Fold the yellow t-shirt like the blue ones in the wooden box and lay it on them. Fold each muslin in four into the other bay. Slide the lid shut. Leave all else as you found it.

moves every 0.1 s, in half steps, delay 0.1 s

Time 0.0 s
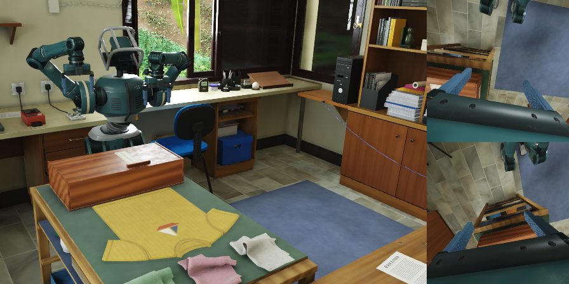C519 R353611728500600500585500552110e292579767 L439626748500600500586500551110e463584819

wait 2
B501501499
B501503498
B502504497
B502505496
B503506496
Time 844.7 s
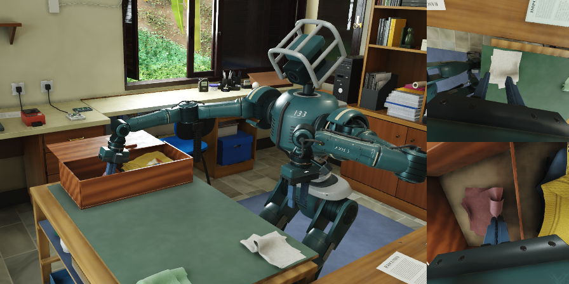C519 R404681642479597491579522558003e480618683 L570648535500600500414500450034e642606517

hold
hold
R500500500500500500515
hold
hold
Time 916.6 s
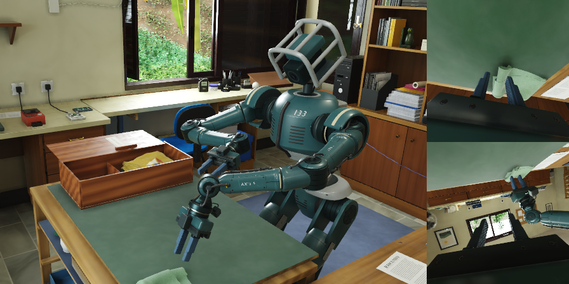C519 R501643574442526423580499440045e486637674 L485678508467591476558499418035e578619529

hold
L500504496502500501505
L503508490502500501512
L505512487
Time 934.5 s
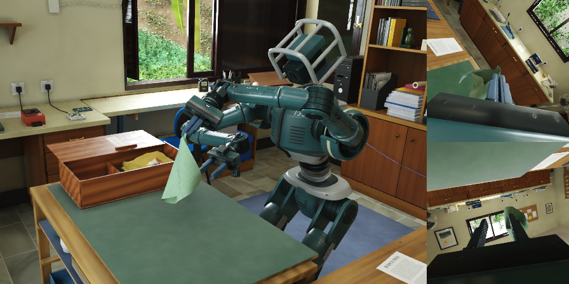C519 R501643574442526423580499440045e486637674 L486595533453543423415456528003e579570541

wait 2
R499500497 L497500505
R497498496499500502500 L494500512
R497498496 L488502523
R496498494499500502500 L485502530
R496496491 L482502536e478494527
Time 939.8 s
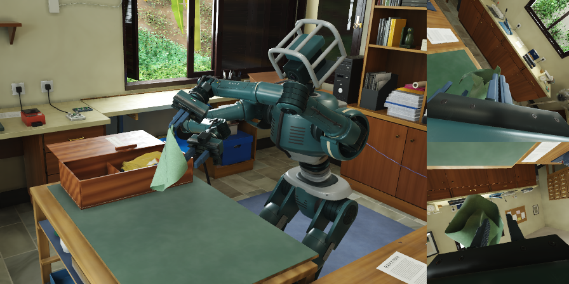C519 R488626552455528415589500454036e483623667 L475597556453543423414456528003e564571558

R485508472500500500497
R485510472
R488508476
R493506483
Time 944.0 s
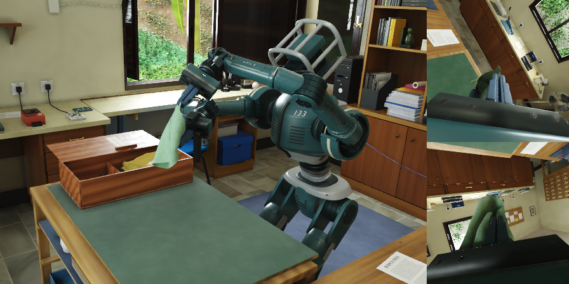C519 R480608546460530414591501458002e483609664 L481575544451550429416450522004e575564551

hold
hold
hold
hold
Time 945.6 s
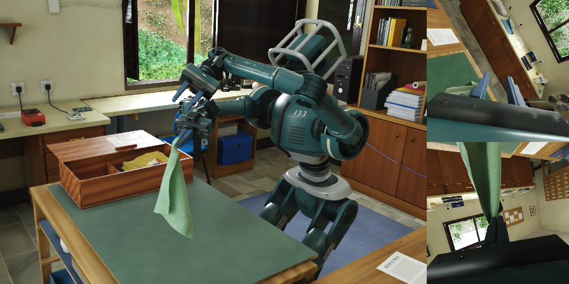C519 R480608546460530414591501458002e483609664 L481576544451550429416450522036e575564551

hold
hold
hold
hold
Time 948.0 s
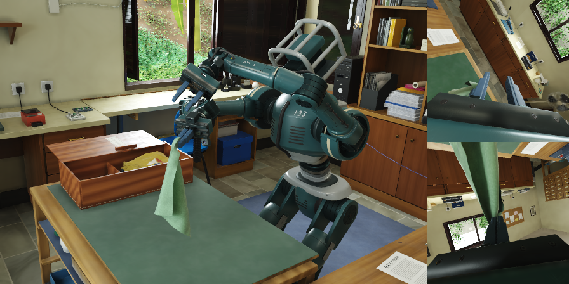C519 R480608546460530414591501458002e483609664 L481575544451550429416450522036e575564551

hold
hold
hold
hold
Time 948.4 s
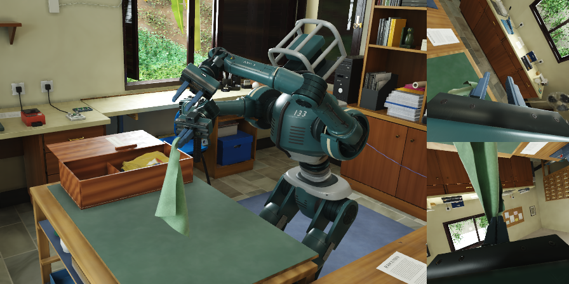C519 R480608546460530414591501458002e483609664 L481575544451550429416450522036e575564551

hold
hold
hold
hold
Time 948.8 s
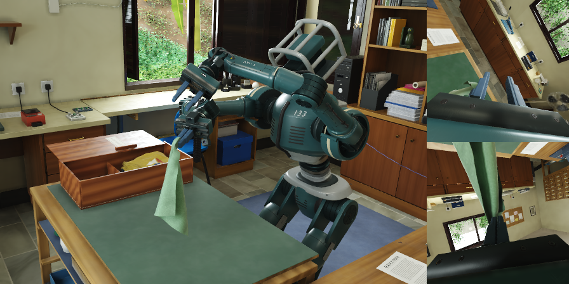C519 R480608546460530414591501458002e483609664 L481575544451550429416450522036e575564551

hold
hold
hold
hold
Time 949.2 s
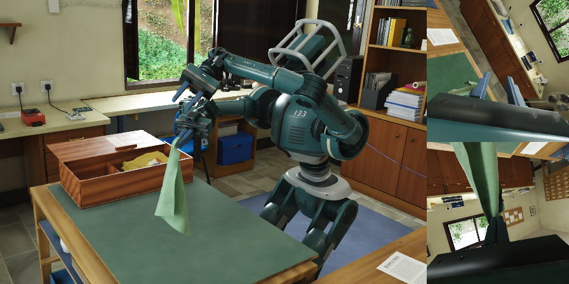C519 R480608546460530414591501458002e483609664 L481575544451550429416450522036e575564551

hold
R499498502503498499500 L512498490502498501500
R496496504504496497500 L524494479508496502500
R494494508504496497500 L536492469514496503500
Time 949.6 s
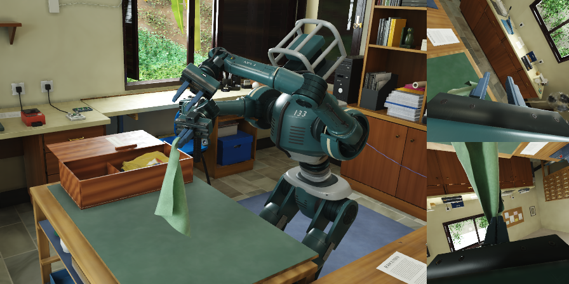C519 R480608546461532414591501459002e483608664 L483575542451551429416449521036e577564549

R493494510504494497500 L543494463516494504500
R491492513506494496500 L547498461520490505500
R487492516508496497500 L548502462522486505503e538500470
R486492520510496498500 L548508462524484505500e537502472
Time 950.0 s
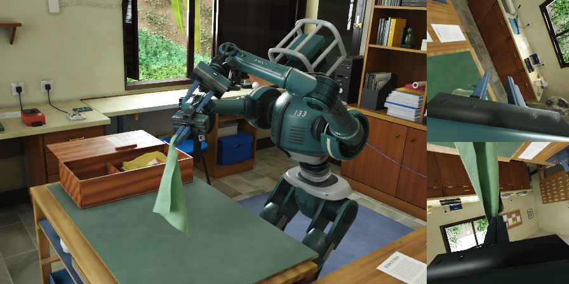C519 R478606549465536413593500462002e482606667 L492574535453559434417444509036e585564541

R485492521512494499500 L548510463526482506500
R485492521512494499500 L544516466529480505500
R482492522512496499500 L540518469527478505500
R482494522513496500500 L539520472526476506500
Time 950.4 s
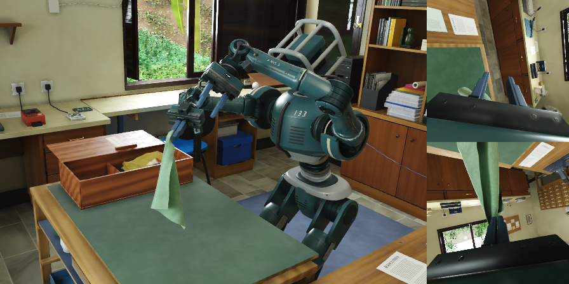C519 R475605553468543415594502466002e481602671 L502577527460569440420441486039e591566536

R485492521513494502500 L535522480528476507500
R485494521513494502500 L529522488528478507500
R486494520513494502500e501480512 L523522494527480509503
R486494520513494502500 L518522500527480509500
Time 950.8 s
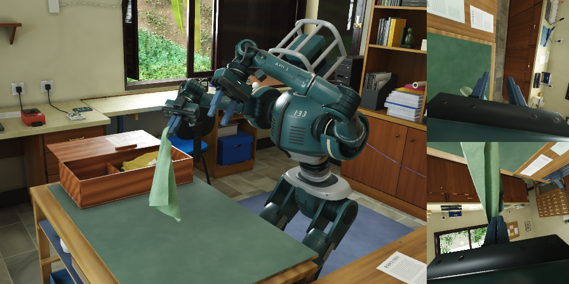C519 R471603558472551419595506470002e481599674 L509581523465578449428442461039e595570531

R487494518514494503500 L514524507526480511500
R487494516514494503500 L512526511526480511500
R489496517514492503500 L512528513526480511500e516512486
R489494517513492505500 L510530512525480513500
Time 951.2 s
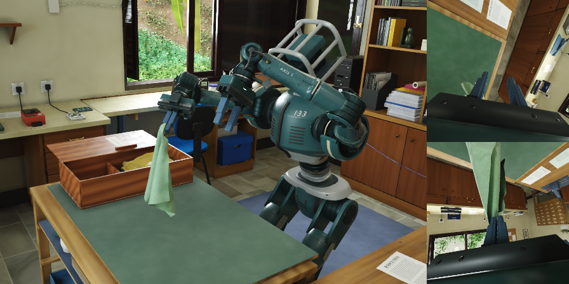C519 R469602562475558423597510476002e482596675 L512587525465585460440447440042e598573528

R489494517513492505500 L508534515524480514503
R490496515513492505500 L508536515524480514500
R490496515513492505500 L508536515523482516500
R490494515513492505500 L507536517523482516500
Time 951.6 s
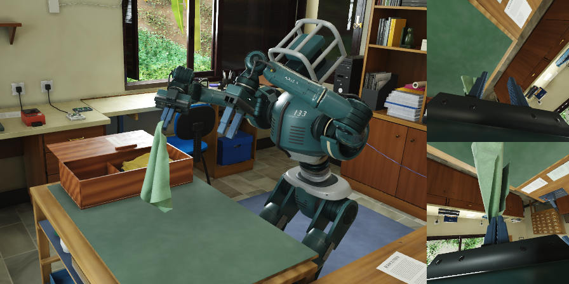C519 R467601565478565427597515484002e482593674 L514594528461587470456454423045e602578524

R492494516515492505500 L507538517522482518500
R493496514514492507500 L505540516521482520500
R493498514514490507500 L504542518521482520500
R493496514514490507500 L504542518520482522500
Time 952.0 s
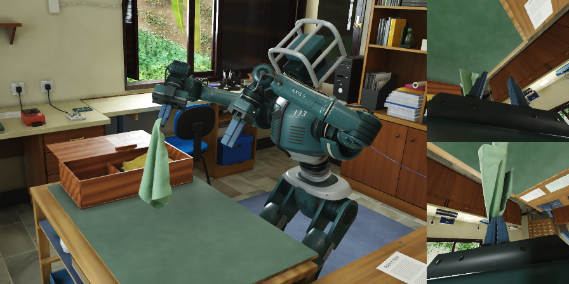C519 R465600569479571433597521492002e483591673 L515602531453585478473462411045e608585519

R491496513514490507500 L502542519519484521500
R492498512513490509500 L502542519518484522500e536528487
R494498512513490509500 L501542521517484524500
R494496512512490511500 L498544526516482526500
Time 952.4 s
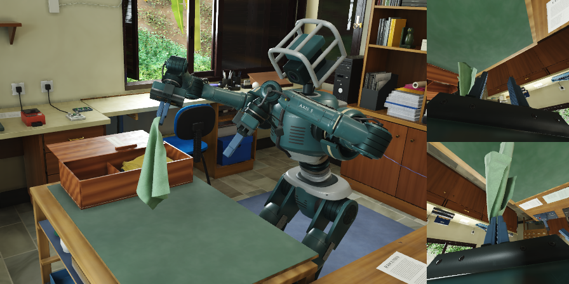C519 R463599571480576439597526501002e484589672 L516610535443580482489471405045e613590517

R494496512512490511500 L494548530515482528500
R494498512514488512500 L486552538514482530500
R494496512513488513500 L481554542513482531500
R495496513513488513500 L477556549512484530500
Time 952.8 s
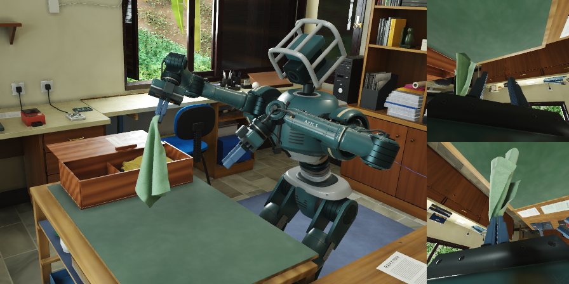C519 R462598574478581445593534513002e485586671 L514622543428567482509483402045e617599515

R495498513513488513500 L474554556509484531500
R495498509511488514500 L472552560506484532500
R495498509509488513500 L470550559504486531500e436550508
R496498507510488512500e504490504 L470544559501488530500
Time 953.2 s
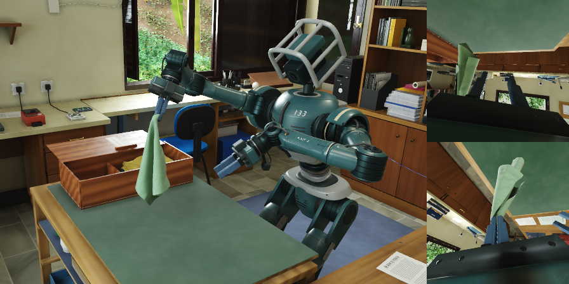C519 R461598577475583450588542525002e485585671 L508634555417550476523493403045e607609516

R496498507510490512500 L472540560498490526500
R497500505508492511500 L472534560497492523500
R498502504506492510500 L472534560498494521500
R496500503504492509500 L470528563496494521500
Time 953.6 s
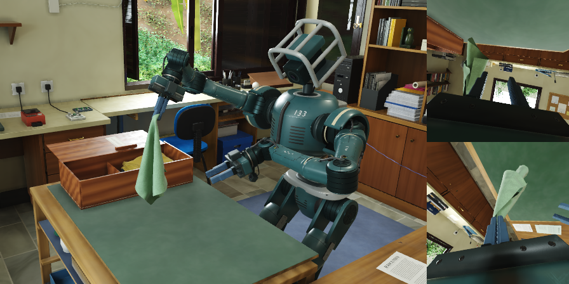C519 R460598578472584453583546533002e486583671 L503642566411536471530497405045e594618520

R498498504504494509500 L471526566495496518500e427544551
R498500504504494509500 L472522564496498516500e437536549
R499500502504494506500 L476518557495498513500e446532549
R499500502503498504500 L479514546497498510500e460526540
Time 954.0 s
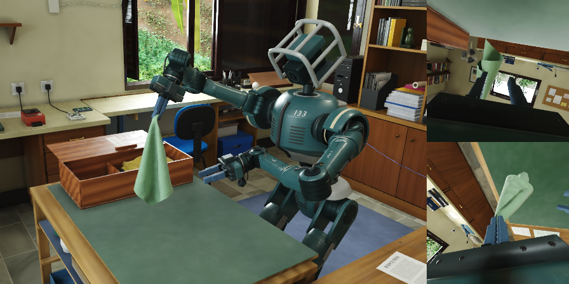C519 R460598579468583455577550539002e486583671 L496648582408522467534500406045e577630533

R499500502503498504500 L486508533499498506500e469512529
L494504517499500502500e486506515
hold
hold
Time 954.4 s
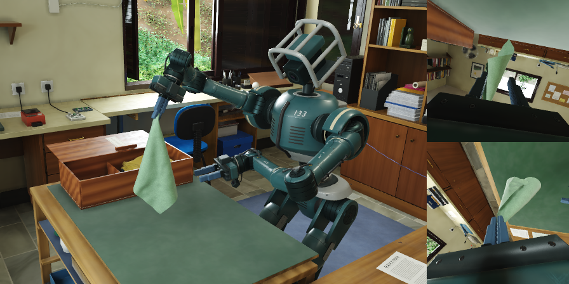C519 R460598579467583455576551541002e486582671 L494649588408518466535500406045e573632537

hold
hold
hold
hold
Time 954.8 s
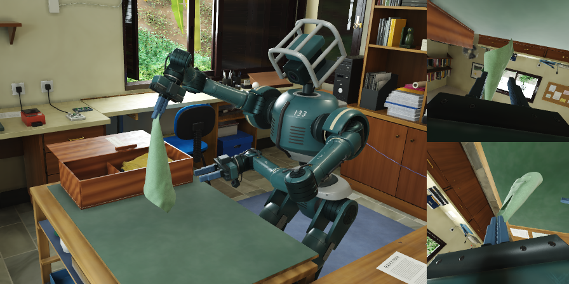C519 R460598579467583455576551541002e486582671 L494649587408518466535500406045e573632537

hold
hold
hold
hold
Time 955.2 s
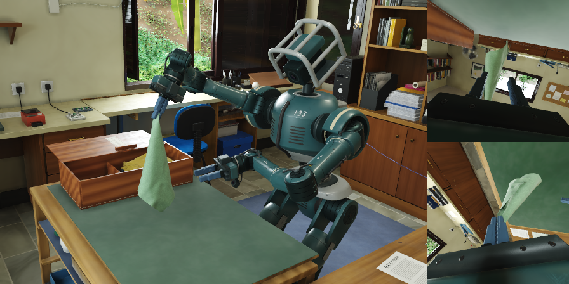C519 R460598579467583455576551541002e486582671 L494649587408518466535500406045e573632537

hold
hold
hold
hold
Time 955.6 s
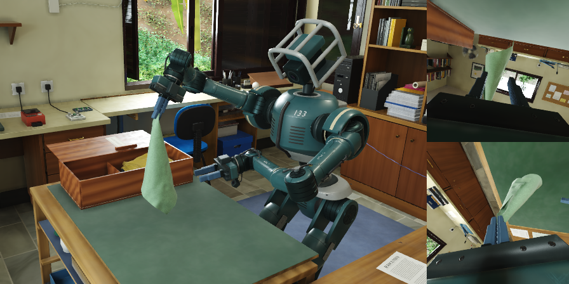C519 R460598579467583455576551541002e486582671 L494649587408518466535500406045e573632537

hold
hold
hold
hold
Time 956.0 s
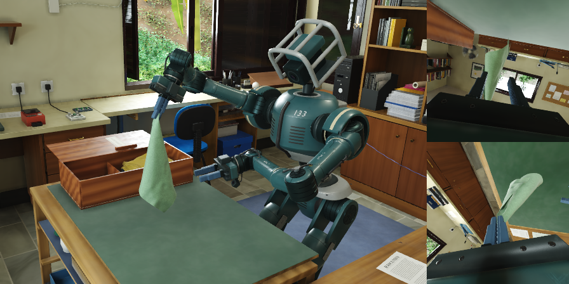C519 R460598579467583455576551541002e486582671 L494649587408518466535500406045e573632537

hold
hold
hold
hold
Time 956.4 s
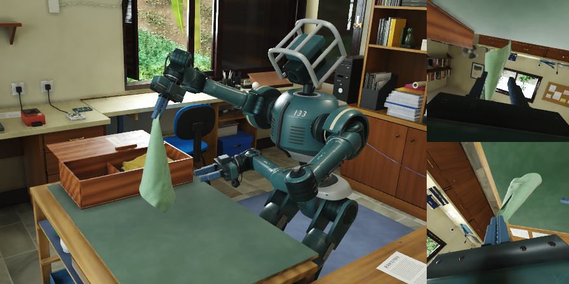C519 R460598579467583455576551541002e486582671 L494649587408518466535500406045e573632537

hold
hold
hold
hold
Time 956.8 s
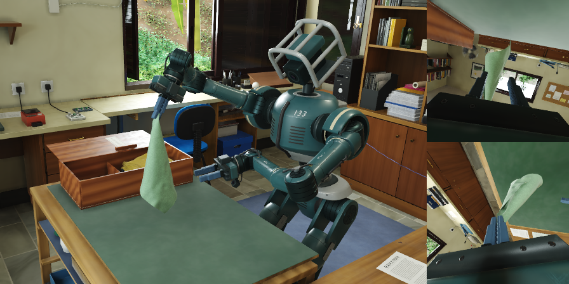C519 R460598579467583455576551541002e486582671 L494649587408518466535500406045e573632537

hold
R500500500504496502500
R501500503509492505500 L501500498500504500500
R500500504514488507500 L502498496500506500500
R502500505518484509500 L503498495499508502500
R502500505522480509500 L504498493499510502500
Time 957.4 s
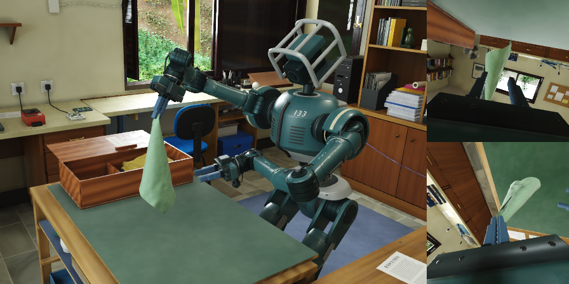C519 R460598580467585460571550550002e487581669 L494649587407518469532500405045e575632535

R501500507526478511500 L504498493500512500500
R501500507526476511500 L503498490500514500500
R499500506527476509500 L503500490500514500500
R499500506527476509500 L505500491500514500500
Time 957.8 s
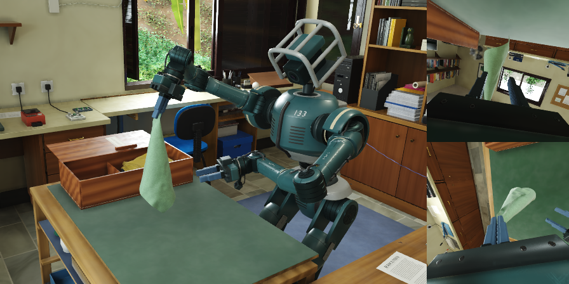C519 R460598581467589469559545567002e489579666 L495649585404517476524499403045e579630531

R501500507526476511500 L505500491500514500500
R500500509526478511500 L503498490500516500500
R498500508526478511500 L503498490502516501500e532478476
R498500508526476511500 L504500488502516501500e534480477
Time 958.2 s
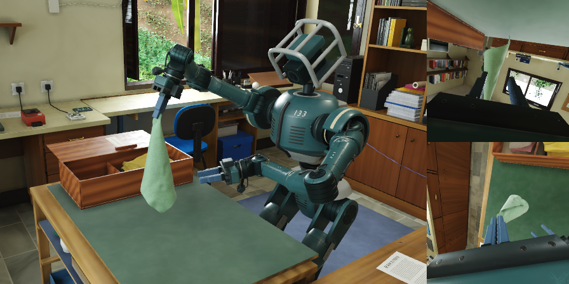C519 R460598583465592482540532586002e492576660 L495648583402517488512499401045e587626525

R498502508526476511500 L504500488500516500500
R498502508525478513500 L503500486499518497500
R498502508525480513500 L502500483501520498500
R498502508528480512500 L500500482500522500500
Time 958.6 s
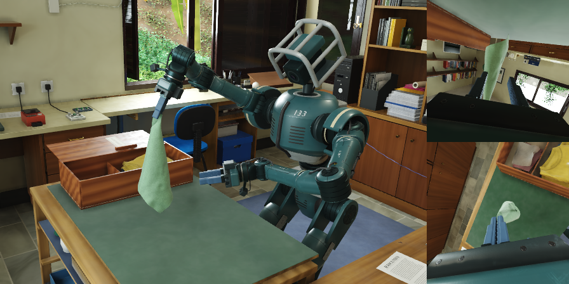C519 R459598584459591493522518596002e494575657 L496648580402518501499500400045e596623520

R498502508529480513500e515488488 L500500482500522500500
R498504508529480514500 L499500479500522500500
R498502508527480514500 L499500479500524500500
R496502507527480514500 L496498482500524500500
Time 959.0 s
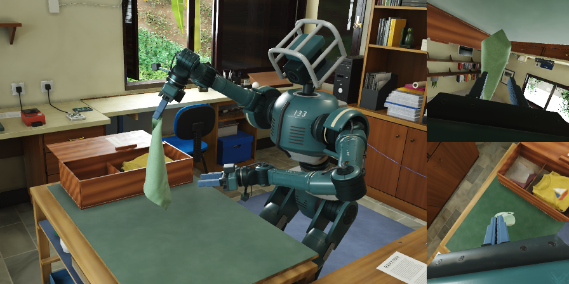C519 R459599586452588503508501600002e496573655 L496649577403517515485500401045e602621518

R496504507527480514500 L495500484500524500500
R498504508527482514500 L494500486500524500500
R498504508526482515500 L493502483500524500500
R498504508525480517500 L492502485500524500500
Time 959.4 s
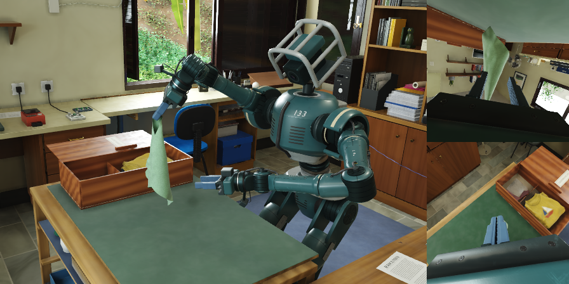C519 R458599588442581512494481598002e497572654 L495648573407517532467500406045e608621516

R498504508523480516500 L492504485500524500500
R500502509521482515500 L489502486500524500500
R499502506520484514500 L491502487500522500500
R500502504516486513500 L494502490500516500500
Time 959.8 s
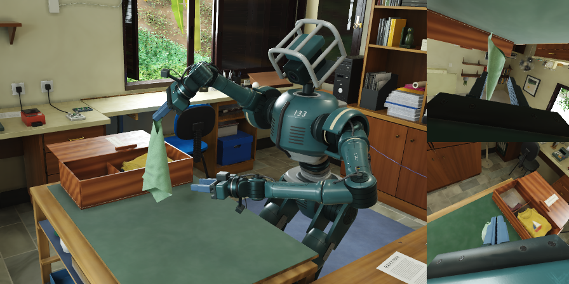C519 R458600590430569516483461591002e497571655 L493649569415517550449500414045e609627517

R501502503511490510500 L494502495500512500500
R502500501506496505500 L496500498
R500500500
hold
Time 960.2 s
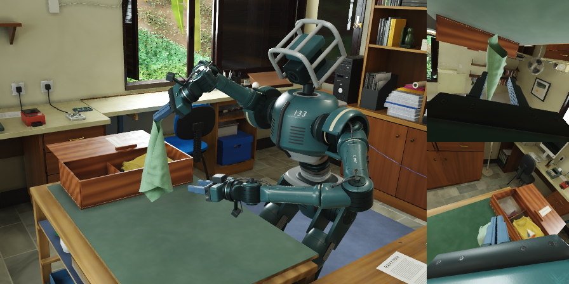C519 R458600590425564517480454587002e497571656 L492649568419517556443500418045e608629518

hold
hold
hold
hold
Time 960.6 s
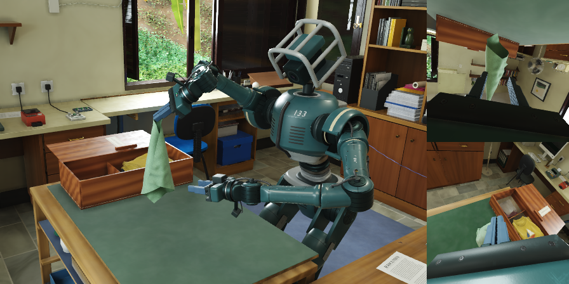C519 R458600590425564517481454587002e497571656 L492649568419517556443500418045e608629518

hold
hold
hold
hold
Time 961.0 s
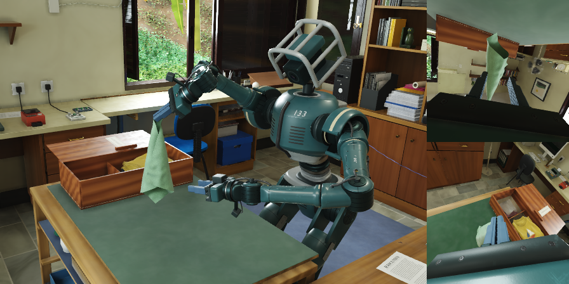C519 R458600590425564517481454587002e497571656 L492649568419517556443500418045e608629518

hold
hold
hold
hold
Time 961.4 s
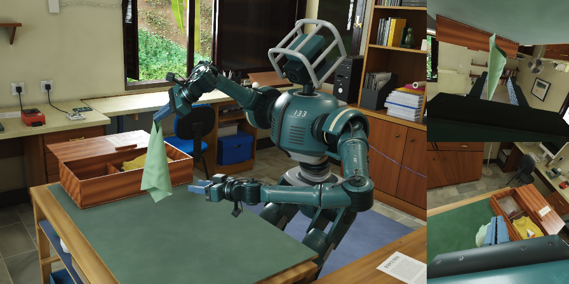C519 R458600590425564517481454587002e497571656 L492649568419517556443500418045e608629518

hold
hold
hold
hold
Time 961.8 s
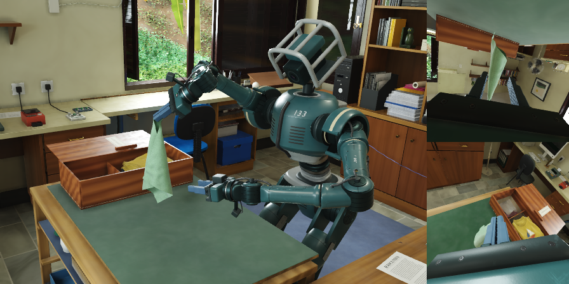C519 R458600590425564517481454587002e497571656 L492649568419517556443500418045e608629518

hold
hold
hold
hold
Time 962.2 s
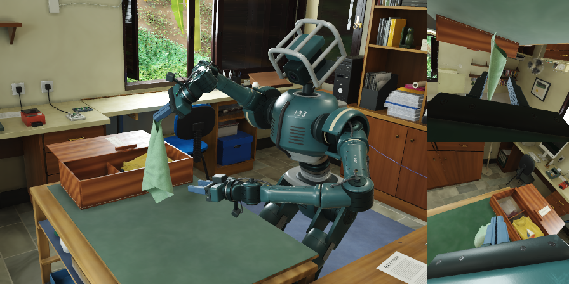C519 R458600590425564517481454587002e497571656 L492649568419517556443500418045e608629518

hold
hold
hold
hold
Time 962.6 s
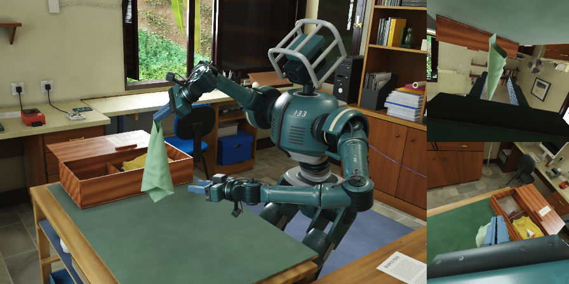C519 R458600590425564517481454587002e497571656 L492649568419517556443500418045e608629518

hold
hold
hold
R498500499497494501500e499492511
